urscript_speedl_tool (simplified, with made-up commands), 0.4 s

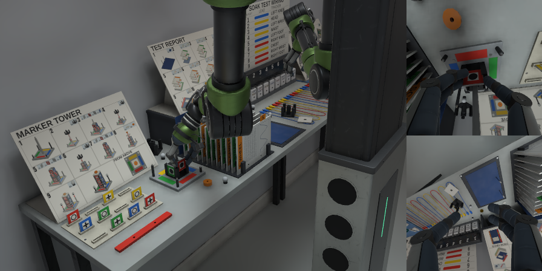R 327 451 1495, -15 95 27, -86 0 -50, 49, tips 0 -34 145, 12 33 146, -12 33 146. L -114 649 1189, -19 96 20, -82 -4 -58, 30, tips 0 25 145, 12 -18 145, -12 -27 147. Base. Camera 715, -3 43 90, 100 6 0

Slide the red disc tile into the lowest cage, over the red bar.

right: speedl(in_tool([0.000, 0.000, 0.000, 0.00, 0.00, 0.00]), a=5)
right: rq_move(155)
right: set_thumb([0.000, 0.000, 0.000])
right: set_index([0.000, 0.000, 0.000])
right: set_middle([0.000, 0.000, 0.000])
left: speedl(in_tool([0.000, 0.000, 0.000, 0.00, 0.00, 0.00]), a=5)
left: rq_move(182)
left: set_thumb([0.000, 0.022, 0.003])
left: set_index([0.000, -0.009, 0.000])
left: set_middle([0.000, -0.032, 0.005])
set_base([0.000, 0.000, 0.000])
